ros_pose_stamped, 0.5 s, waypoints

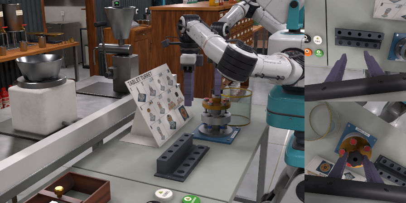R 358 -4 200, 0 0 -100, -36 93 0, 47. L 360 325 249, 0 0 -100, 26 -97 0, 54. Base. Camera -76 1468 614, 43 -85 -29, -89 -45 -2
right_pose: {position: {x: 0.3582, y: -0.0044, z: 0.2003}, orientation: {x: -0.181, y: 0.983, z: 0.000, w: 0.000}}
right_gripper: {position: 0.0473}
left_pose: {position: {x: 0.3596, y: 0.3255, z: 0.2487}, orientation: {x: 0.992, y: 0.130, z: 0.000, w: 0.002}}
left_gripper: {position: 0.0537}
base: {forward: 0.0000, left: 0.0000, turn_left: 0.000}

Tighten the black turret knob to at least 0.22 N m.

right_pose: {position: {x: 0.3599, y: -0.0056, z: 0.2004}, orientation: {x: 0.361, y: 0.933, z: 0.002, w: 0.000}}
right_gripper: {position: 0.0376}
left_pose: {position: {x: 0.3602, y: 0.3251, z: 0.2487}, orientation: {x: 0.992, y: 0.130, z: -0.001, w: 0.002}}
base: {forward: 0.0001, left: 0.0000, turn_left: 0.000}
